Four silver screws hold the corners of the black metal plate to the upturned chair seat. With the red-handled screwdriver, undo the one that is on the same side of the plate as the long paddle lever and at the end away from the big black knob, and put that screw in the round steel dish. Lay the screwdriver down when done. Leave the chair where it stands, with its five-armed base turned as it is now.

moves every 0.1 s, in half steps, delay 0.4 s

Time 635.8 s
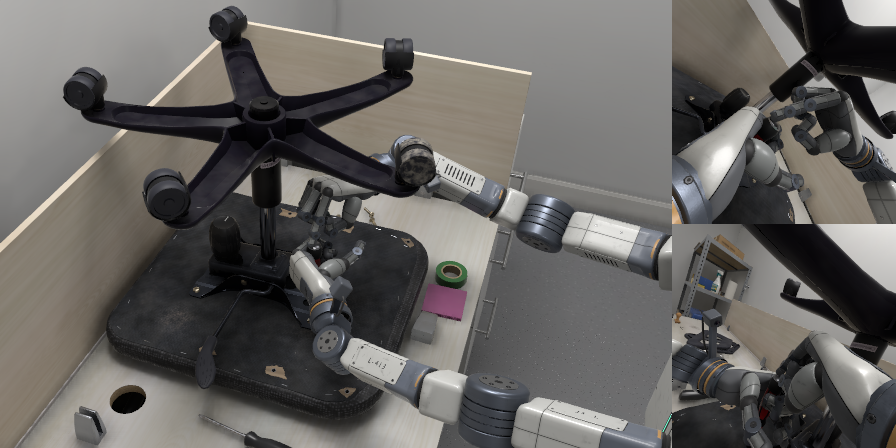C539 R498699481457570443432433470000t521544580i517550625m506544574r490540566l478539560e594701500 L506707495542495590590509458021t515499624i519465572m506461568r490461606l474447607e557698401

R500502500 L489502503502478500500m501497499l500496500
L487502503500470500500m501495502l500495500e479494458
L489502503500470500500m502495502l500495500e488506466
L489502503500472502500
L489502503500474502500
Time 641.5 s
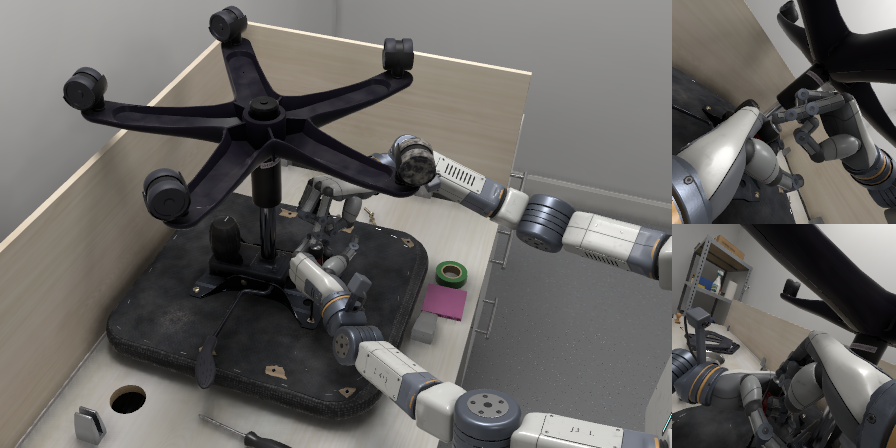C539 R498699481457570443432433470000t521544580i517547624m506544574r490540566l478539560e594701500 L503707496526495596596510474018t515500624i519468574m505465576r490461606l474448607e554697394

hold
L498500500i501500500
L500500500500500500500i499500495m500499495l500500499
Li498502493m500500493
Ll499500499
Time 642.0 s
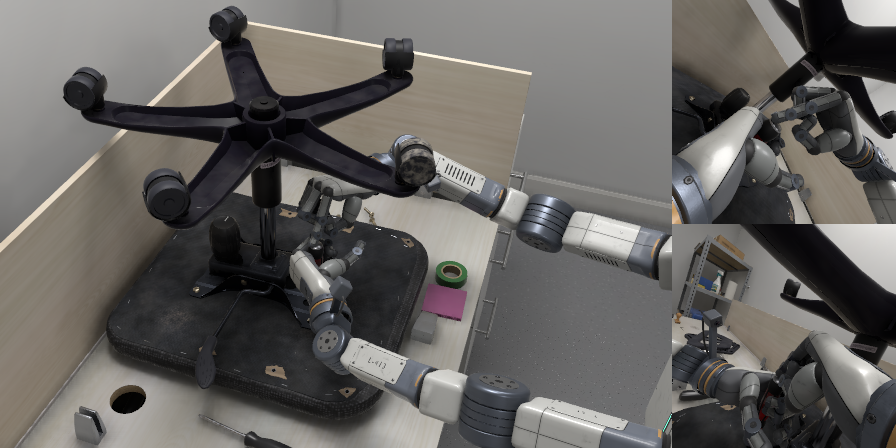C539 R498699481457570443432433470000t521544580i517548625m506544574r490540566l478539560e594701500 L506707495542495590590509458019t515499624i521466579m505465576r490461606l474448607e557698401

Ri500499500 Li499501497m500499495
Lm501498496l501500501
Lm501498496
Ri500498499 Lm501498497
Lm501498497
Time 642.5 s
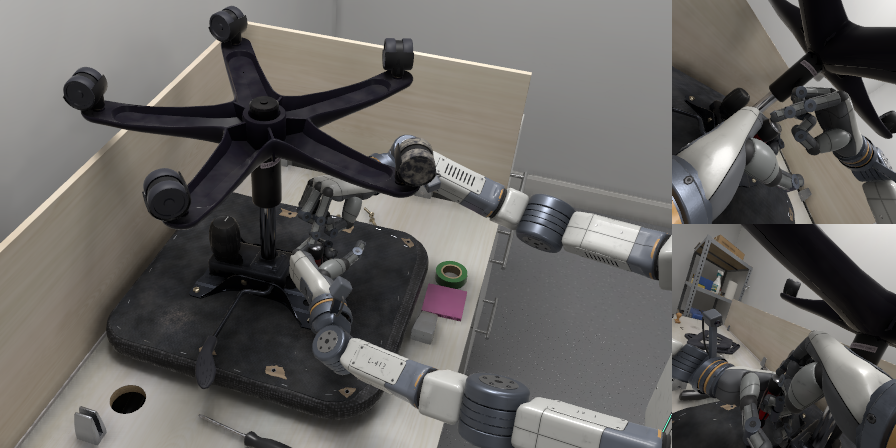C539 R498699481457570443432433470000t521544580i517549625m506544574r490540566l478539560e594701500 L506707495543495590590509458018t515499624i519467574m505465570r490461606l474448606e557697401

Lm500497498l501501500
R500502500i500501500
Lm499496499l502501499
Lm498496500
Ll501499499
Ri499502501
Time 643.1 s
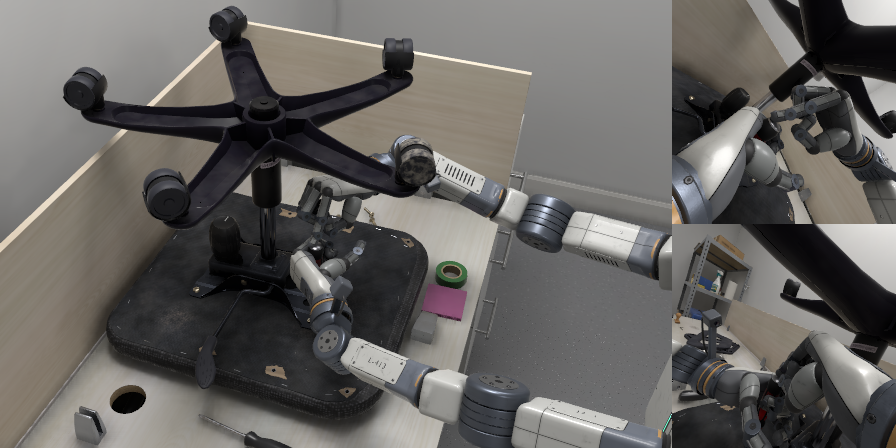C539 R498699481456570443432433470000t521544580i517548624m506544574r490540566l478539560e594701500 L506707495542495590590509458019t515499624i519467573m506463566r490461606l474448607e557697401

hold
Ri499501500
Ri500499500
hold
hold
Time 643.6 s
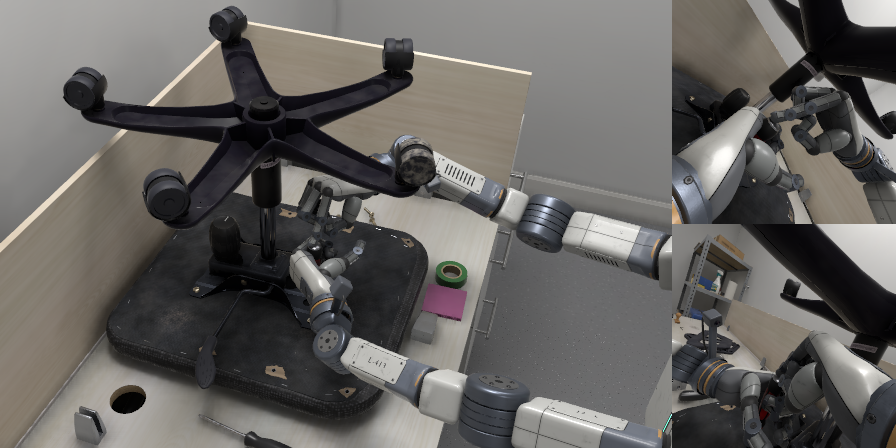C539 R498699481456570443432433470000t521544580i517548625m506544574r490540566l478539560e594701500 L506707495542495591591509458020t515499624i519467573m504461568r490461606l475447606e557697401

Ri500498499 L491502502502486500500
L486502505502472500500e480488462
L487502503500468500500m502499495l500501501e484492457
Ri500497499 L489502503500470502500m503500493l500500501
Ri499501500 L489502503500470502500
Ri499500500 L489500503500472500500m502499494e503536488
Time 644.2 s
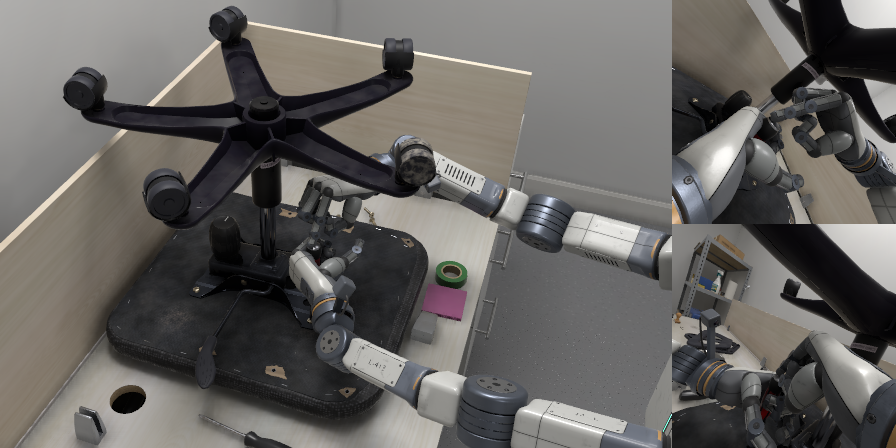C539 R498699481457570443432433470000t521544580i517550625m506544574r490540566l478539560e594701500 L505707495536494593593509465020t515500624i519467573m504461568r490461606l474447606e556697399

L489500502500472500500m500498497l500501500e505526495
R500502502i499500500 L487500501501468502500m499496500e506516508
Ri500499500 L485500503500464502500e508510516
Ri500498499 L483502502498462500500
Ri500497499 L484502500498458500500
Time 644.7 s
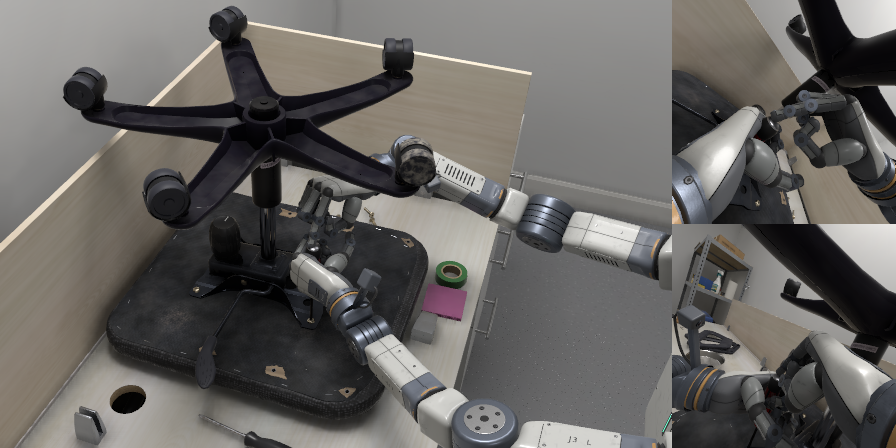C539 R498699481457570443432433470000t521544580i517550625m506544574r490540566l478539560e594701500 L500707496507494600599509494019t515500624i519467573m507463563r490461606l474448607e555702391

Ri501495498 L478500497500446502500e528514554
Ri501494498 L472502495500438500500
L475504492498442500500
Ri501493498 L483504492498456500500
R499504498 L491502494500476500500
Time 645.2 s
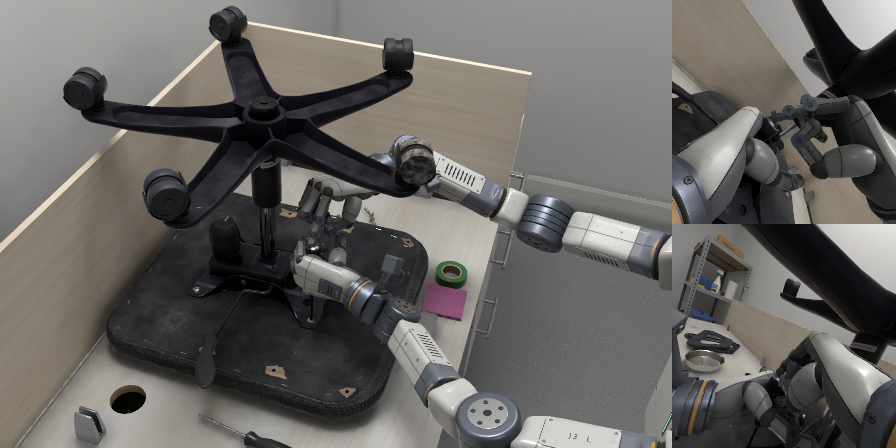C539 R498699481457570443432433470000t521544580i517550625m506544574r490540566l478539560e594701501 L495707497475494597596509526020t515499624i519467573m506462565r490461606l473448607e557703396

Ri501496498
hold
hold
R500504500i500497499 Li500501503m500501505l501499500
Ri500499500 Lm500499507l502498499
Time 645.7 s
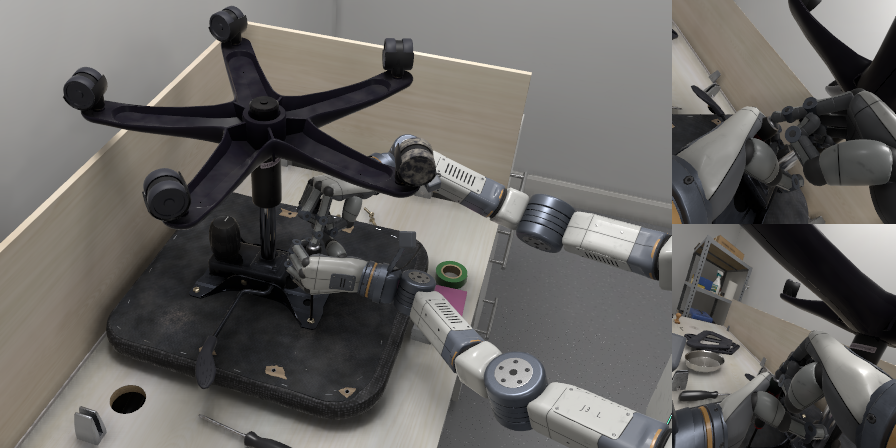C539 R498698481456570443432433470000t521544580i518545624m506544574r490540566l478539560e594701500 L490707495440495580579509560020t515499624i519467573m506462565r490461606l474448607e569704415

Ri500499499 Li500501503m500499507
Li500501503m500499508
Ri500499500 Li500501501
Ri499502501 L500500502500500500500i500500499m500502503l500501501
Li500499498m500504501
Ri499501500
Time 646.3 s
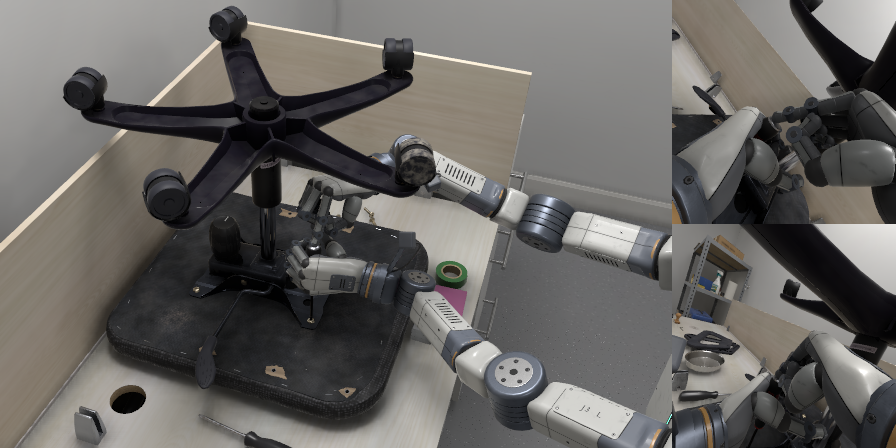C539 R498698481456570443432433470000t521544580i518545624m506544574r490540566l478539560e594701501 L490707494440495580579509560020t515500624i519468576m506462572r490461606l475447606e569704414

Li501499500
R498502500 Li501498500m500501499
Ri499500500 L500500500i500499500
Ri499501501
R500504498 L500500500500502500500i499501500
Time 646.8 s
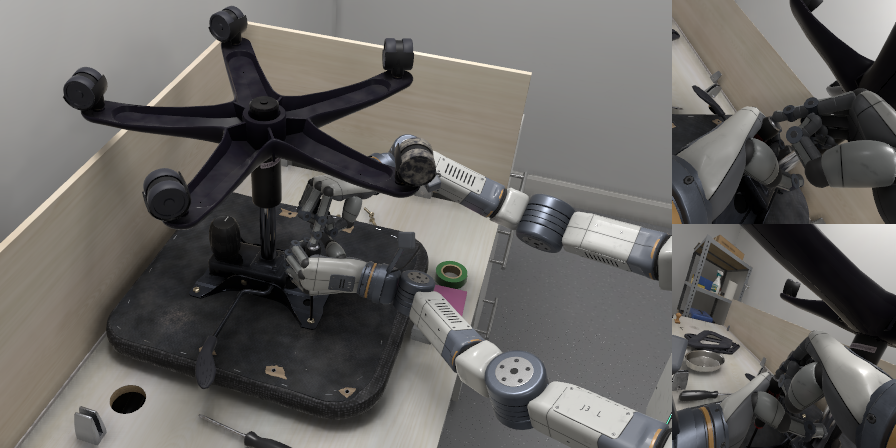C539 R498699481457570443432433470000t521544580i517547624m506544574r490540566l478539560e594701501 L489707495440495580579509560018t515499624i519468576m506466577r490461606l474448607e569704415

Ri500499499 L505498503500516500500i500502500
R498502500 L511498507500532500500
L517498506500548500500
Ri499501500 L523500508500560500500i500499500e454496417
R500504498 L524500504500558500500e465492432
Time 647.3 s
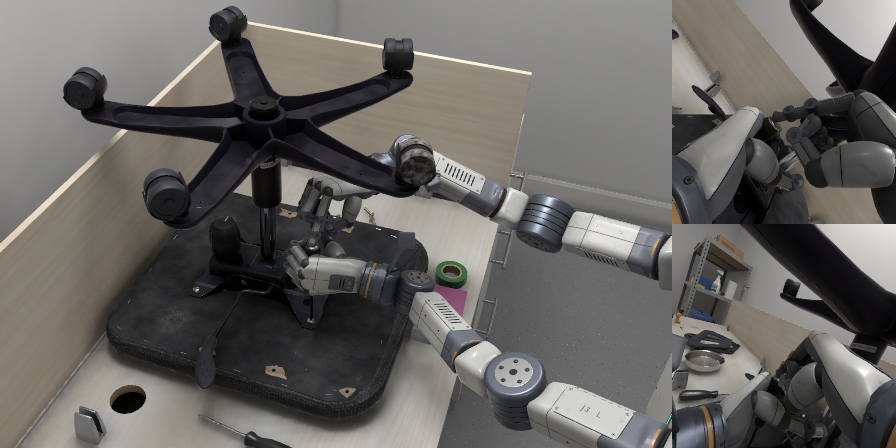C539 R498699481456570443432433470000t521544580i517548625m506544574r490540566l478539560e595701501 L490707495442495581581509558018t515499624i519467576m506466576r490461606l474448607e566705411

L520500501500548500500e478494454
L518500500500542502500i500499501e487496470
L516502502500538502500e492492482
Ri499502501 L513502499500532500500e494488490
L511502498500526498500e495482497
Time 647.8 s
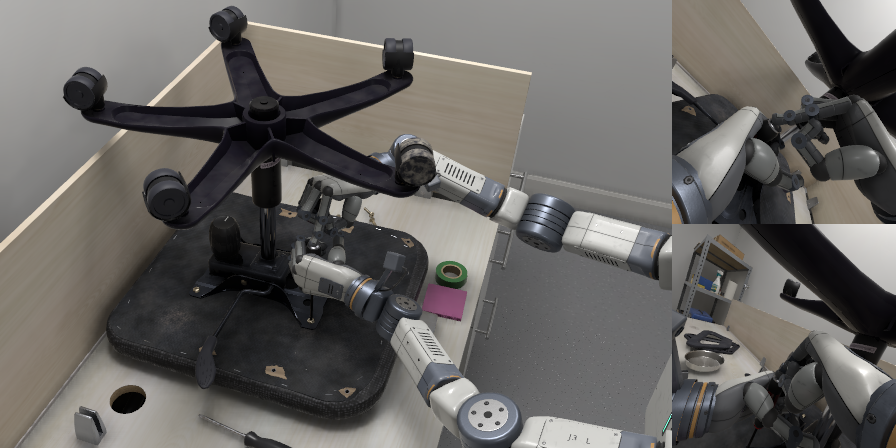C539 R498698481456570443432433470000t521544580i518546624m506544574r490540566l478539560e594701500 L496707497479495598597509521018t515500624i519467576m506466576r490461606l474448607e557705396

R498504500i499503501 L511502498500524498500i500501499e492472506
Ri499503501 L511502498500526500500e494468515
Ri499504501 L511500498500528500500i501502498
L511500497500532498500
L514500495500534498500i500501498
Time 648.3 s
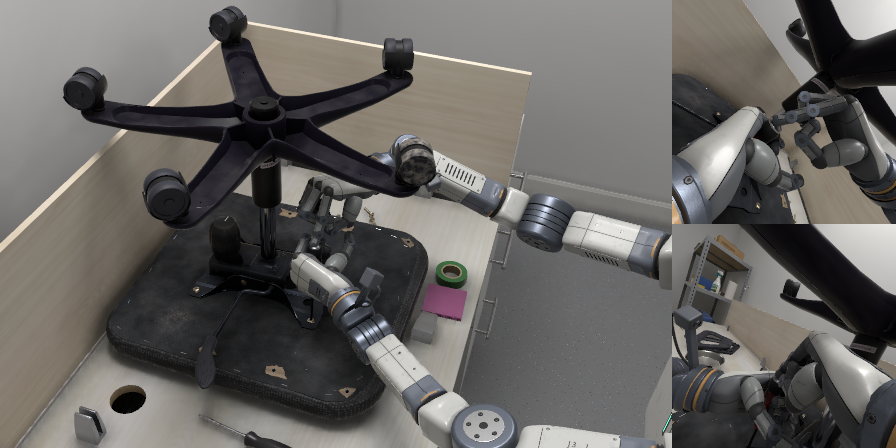C539 R498698481457570443432433470000t521544580i518546624m506544574r490540566l478539560e595701501 L501707496511495599599510489018t515499624i519466577m506466576r490461606l474448607e554702391

Ri499504501 L511500497500524498500i499500499
L506500499500510498500i498499500
Li499498502
Ri499505502 Li499498503
Li500497499m499499496
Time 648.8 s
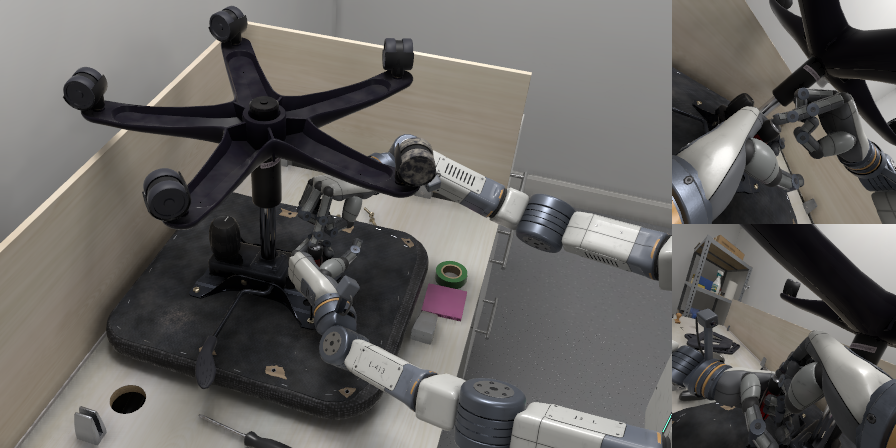C539 R498699481457570443432433470000t521544580i517547624m506544574r490540566l478539560e594701500 L505707494540495591591510460017t515499624i520468575m506466576r490461606l474448607e557697400

Li501499497m499500494
Li501499497m499500494
Ri500499500 L500500502500500500500m500499495
Ri500497499 Lm500498497
Lm500497498
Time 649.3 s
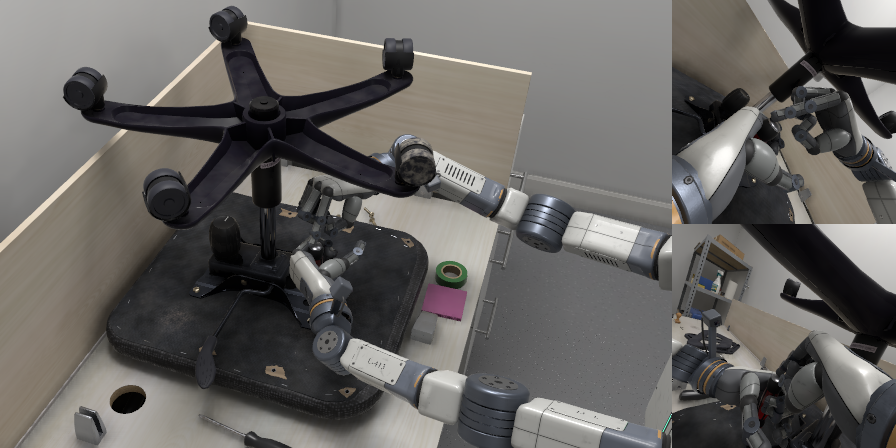C539 R498699481457570443432433470000t521544580i517551625m506544574r490540566l478539560e594701500 L506707494542495590590509458019t515499624i519465575m506466574r490461606l474448607e557697400

R500502500 Lm500497498
hold
L499500498i500499499m501497497
Ll501500499
Li500499499m501498497
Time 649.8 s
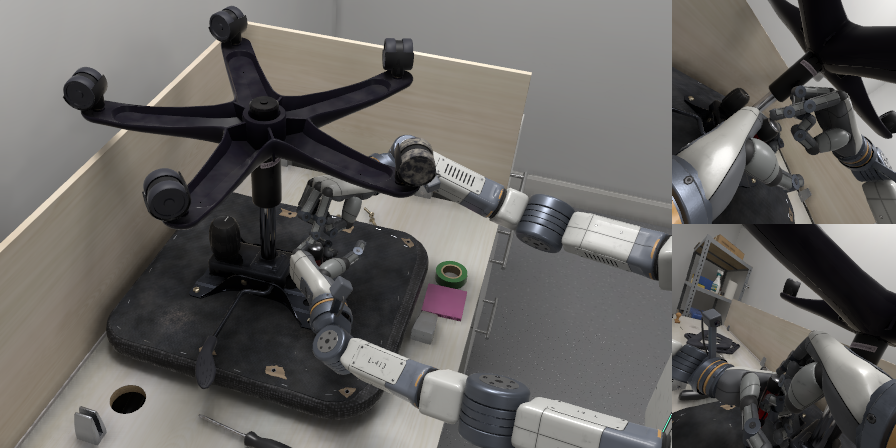C539 R498699481457570443432433470000t521544580i517550625m506544574r490540566l478539560e594701500 L506707495542495590590509458020t515500624i520464573m505465568r490461606l474448607e558698401

Ri500499500 Lm500498497l500499499
Li500500499m499498496
Ri500498499 Lt500501500
hold
Ri500497499
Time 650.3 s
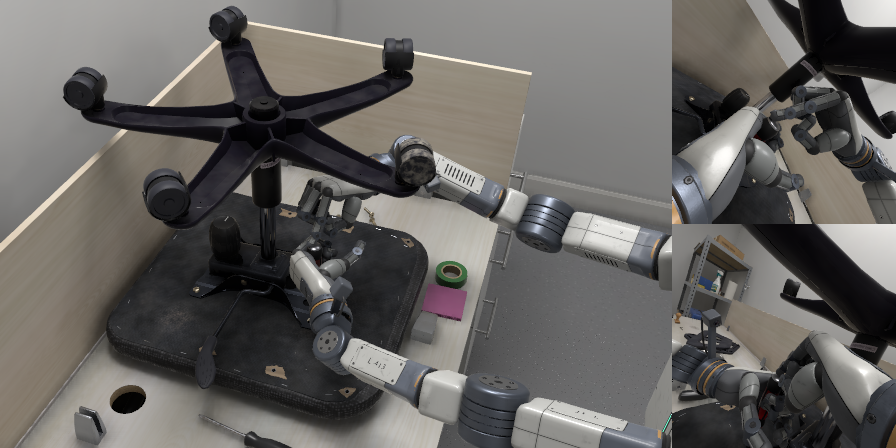C539 R498699481456570443432433470000t521544580i517550625m506544574r490540566l478539560e594701500 L506707495542495590590509458021t515500624i520463572m506463567r490461606l474447606e557697400

R500504500i501493498
L496502501500494500500
Ri500496499 L489502503500480500500
Ri501496498 L486500505500470500500e481488460
L489502503500470500500e488502464
L489502503500470502500e494520476
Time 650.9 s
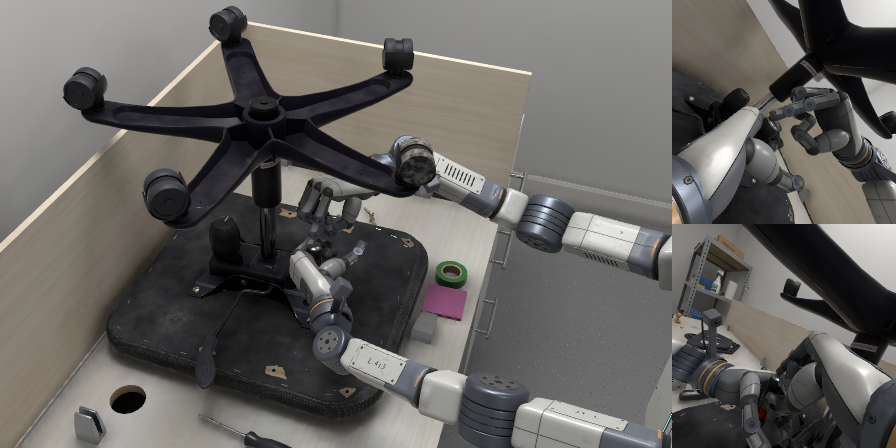C539 R498699481456570443432433470000t521544580i517551625m506544574r490540566l478539560e594701500 L506707495542494590590509458022t515501624i520463572m505463565r490461606l473447606e557697400

L487502503500472502500
Ri500499500 L487500503500474502500
R500504500 L487500501500472502500e506524499
L487500501500468502500
Ri500498499 L485500501500464502500
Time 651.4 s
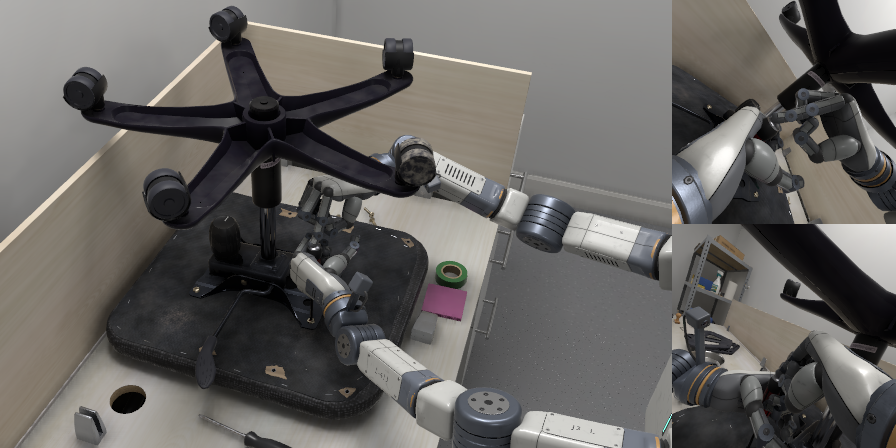C539 R498699481456570443432433470000t521544580i518547624m506544574r490540566l478539560e594701500 L503707496520494598598509481022t515501624i520463572m505463565r490461606l473447606e554698393

L484502500500462500500
L482500500500456500500
L476500496498442500500e532516561
Ri500498499 L473502493498438500500
R500504502i500499499 L477504492498446500500
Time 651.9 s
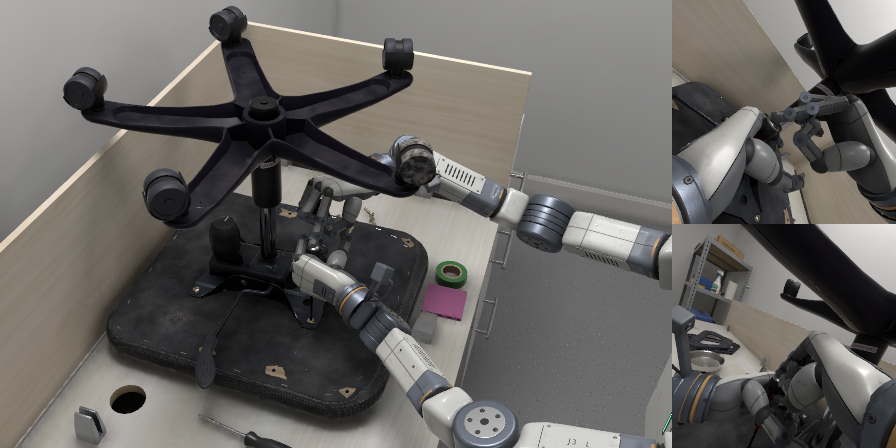C539 R498699481456570443432433470000t521544580i517547624m506544574r490540566l478539560e595701500 L498707497488494599599509512022t515501624i520463572m505463565r490461606l473447606e556703395

L485502494500462500500
R498504500 L493502496500480500500
hold
hold
Ri499502501 L500502500
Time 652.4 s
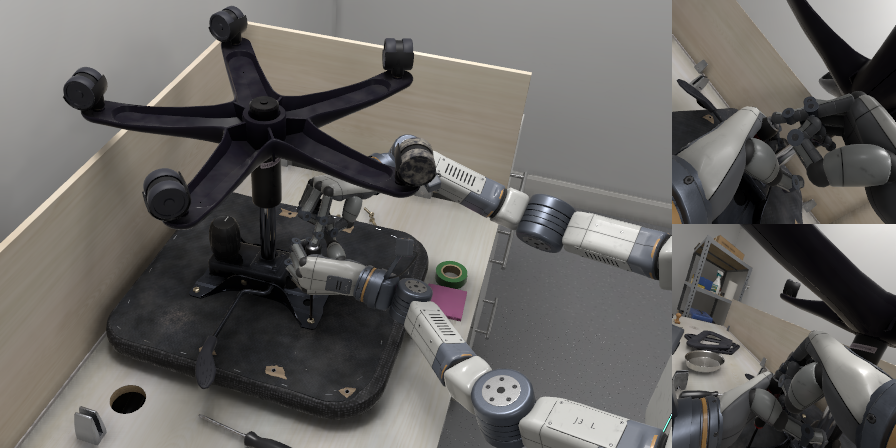C539 R498698481456570443432433470000t521544580i518546624m506544574r490540566l478539560e594701500 L491707495447495585584509553022t515501624i520463572m505463565r490461606l473447606e565705410

hold
hold
Ri499502500 Lt500501500i500501503m500500506l502502501
Ri499502500 Lt500499500m500499507l503504500
Li500501503m501499507
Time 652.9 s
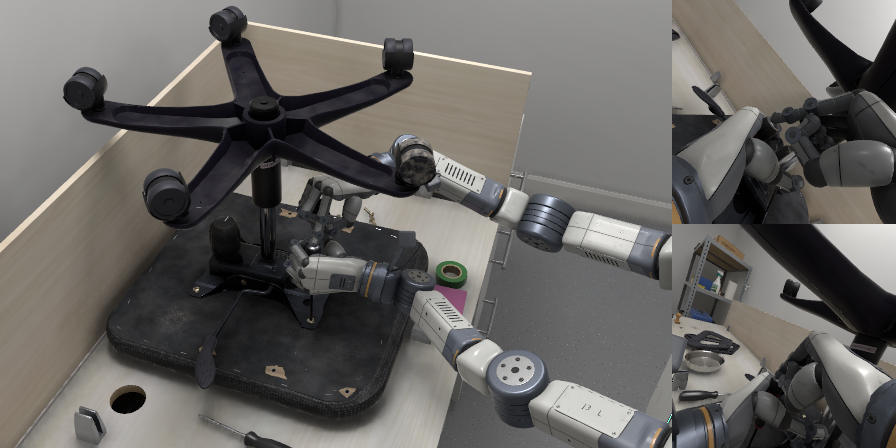C539 R498698481456570443432433470000t521544580i518546624m506544574r490540566l478539560e594701500 L490707495440495580579509561022t515501624i520463572m505463565r490461606l473447606e570704415

Ri499503501 Li500501503m501499507l502503500
Lt500502500i500502503m501501505l500500501
Lt500501500m500503502l499498501
Ri499503500
hold
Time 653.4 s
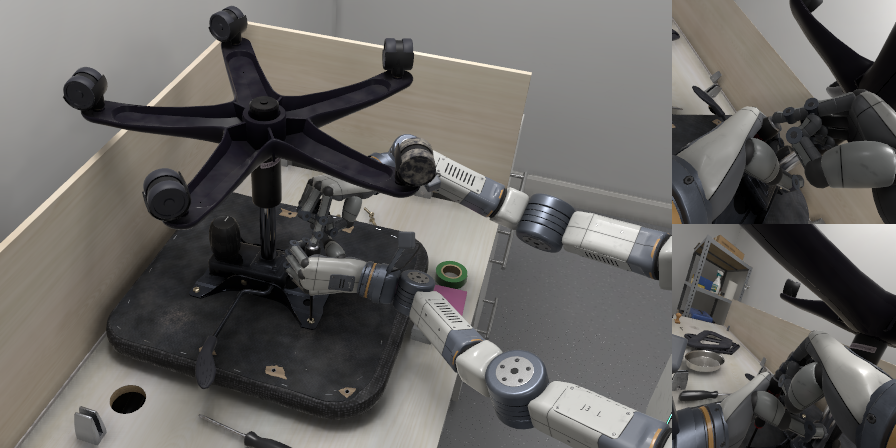C539 R498698481457570443432433470000t521544580i517546624m506544574r490540566l478539560e594701500 L489707494440495580579509560021t515500624i520464575m506462572r490461606l475450607e569704415

hold
Ri499504501 L507500504500520500500t500499500i500499497m499503501l500497499
L515498508500538500500t500501500i499499497l500495500
R499502498i498505501 L519496505500554500500t499500500i499499496l500495500e444504410
Ri498505501 L527496507502570500500t500499500i499499497l501500500e450492412
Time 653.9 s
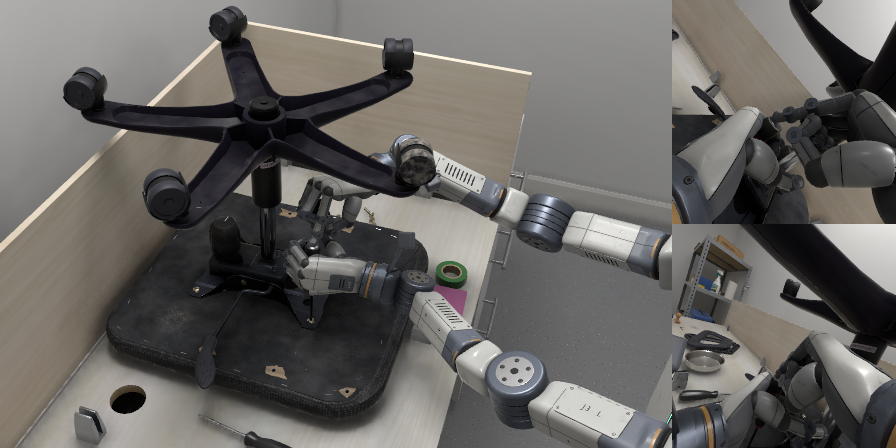C539 R498699481457570443432433470000t521544580i517547624m506544574r490540566l478539560e594701500 L489707495440495580579509560020t515501624i520466578m506465575r490461606l474448608e569704415

L528498505502568500500i500499499l501503499
Ri498506501 L520502501498548500500i501500501
R500504500 L515504499498532500500t500501500i501501504e491496479
Ri498506501 L513502499500526500500t500501500i502501504l501501500e492490490
R498502500i498506501 L511500498500524500500i501501504e493486494
